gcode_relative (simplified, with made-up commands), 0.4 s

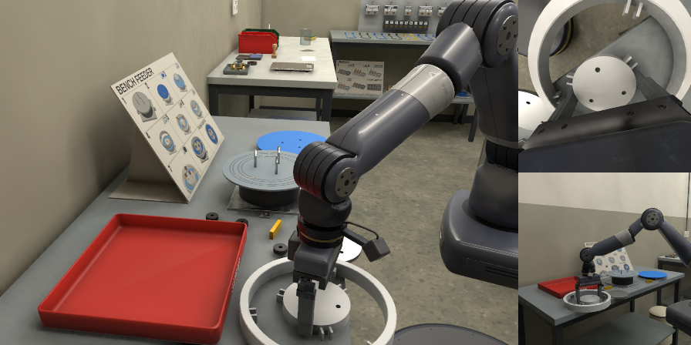R 346 493 17, -1 0 -100, -4 100 0, 103. Camera 216 1001 479, 37 -83 -42, -91 -42 1

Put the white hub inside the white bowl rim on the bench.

G91 G1 X-0.1 Y-0.1 Z-1.1 A-0.1 B0.1 C0.6 S110.0
